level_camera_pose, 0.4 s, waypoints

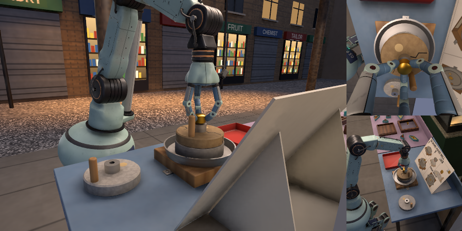R 79 149 595, 0 100 0, 11 0 -99, 26, tips 0 -21 146, 18 11 146, -19 10 146. Base. Camera 1118, 0 24 97, 100 -1 0
R520537399500600500511500401026t500500500i500500500m500500500 B500500500

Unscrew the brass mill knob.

R520537399500600500584500445011t500511495i485490493m516493493
